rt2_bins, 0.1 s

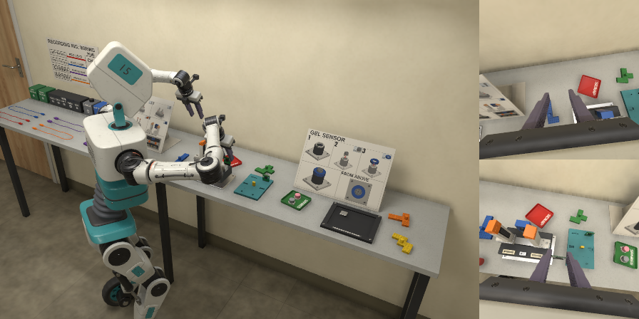R 518 -122 185, 41 25 -88, 53 -85 1, 37. L 508 205 270, 37 23 -90, 54 -84 0, 49. Base. Camera -265 -1614 1178, 42 75 -51, 87 -48 2

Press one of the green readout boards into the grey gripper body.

0 111 132 132 128 128 128 202 128 128 128 128 128 128 158 128 128 128
